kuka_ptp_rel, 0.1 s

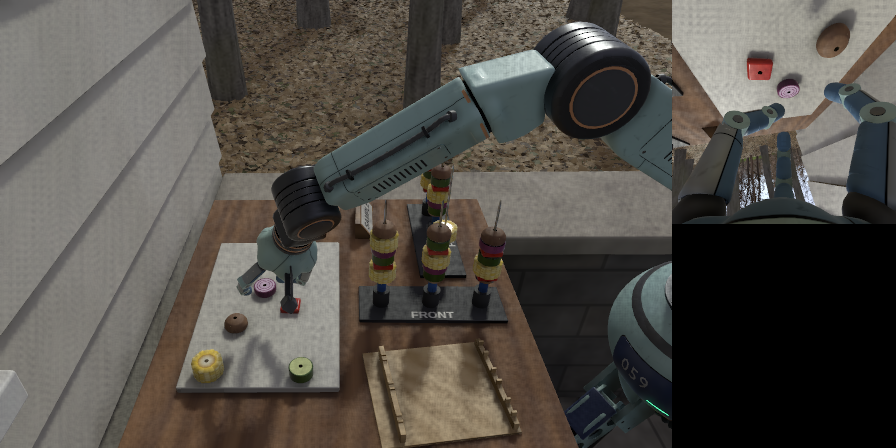R joints 20 41 72 -34 48 48, 568 -338 97, 6 -52 -85, 68 -60 42, 52, tips 0 -8 146, 48 28 147, -33 19 147. Torso joints 211. Base. Camera 724 313 656, -31 -76 -57, -92 38 -1

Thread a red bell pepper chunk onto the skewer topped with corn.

PTP_REL {A1 -0.01, A2 0.87, A3 -0.73, A4 0.22, A5 2.75, A6 4.42}
GRIP(51.3)
